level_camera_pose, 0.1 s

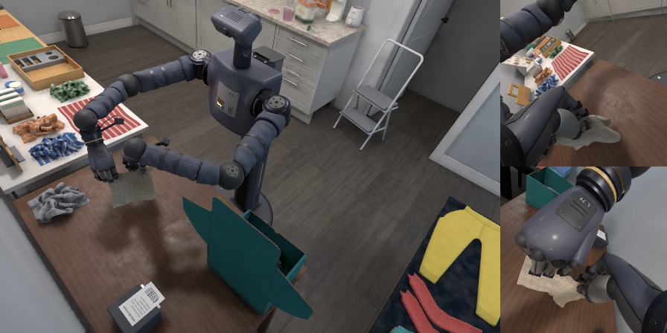R -414 862 746, 4 100 3, 53 0 -85, 0, tips 15 41 124, 22 52 126, 4 53 125, -13 47 122, -27 49 109. L -324 863 800, 5 100 3, 53 0 -85, 0, tips 13 -35 125, 22 -48 125, 2 -49 126, -13 -48 122, -28 -49 109. Base. Camera 1057, 8 71 70, 99 -11 0
R396716436504600503553500415000t500500500i500500500m500500500r500500500l500500500 L419716450505600503553500415000t500500500i500500500m500500500r500500500l500500500 B500500500

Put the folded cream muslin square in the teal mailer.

R401708439501600502547501412000t506538478i496475488m501490495r500501500 L424709451504600502547500412000t507456477i496522488m504513493r500501500
